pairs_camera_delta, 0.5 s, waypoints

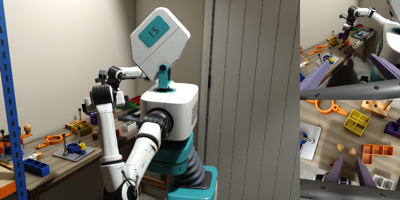R -243 97 1659, -25 91 34, 34 -24 91, 39. L -162 35 1182, -7 19 98, 97 -20 10, 128. Base. Camera 1515, 0 -96 -28

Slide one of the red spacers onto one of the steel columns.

R: position x=+63 y=+46 z=+52 rotation rx=-1.1 ry=+13.9 rz=-0.8 | L: position x=+0 y=+0 z=+0 rotation rx=-0.1 ry=+0.0 rz=+0.0 | base forward=+0 left=+0 turn_left=+0.0
